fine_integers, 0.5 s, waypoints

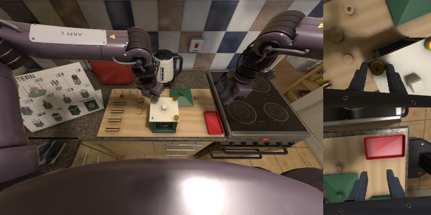R 434 -297 224, 0 0 -100, -100 0 0, 34. L 462 42 194, 14 -8 -99, -46 -89 0, 34. Base. Head 0 57. Camera 125 -1 628, 54 0 -84, 0 -100 0
43364,-29734,22385,22260,-22166,-40,3372,46180,4242,19414,30019,-7384,2418,3382,0,0,0,14,9990

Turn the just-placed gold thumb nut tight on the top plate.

43440,-29823,22333,22261,-22167,-49,3372,46352,4098,19314,30503,-7518,-62,3382,-14,-1,1,38,9979
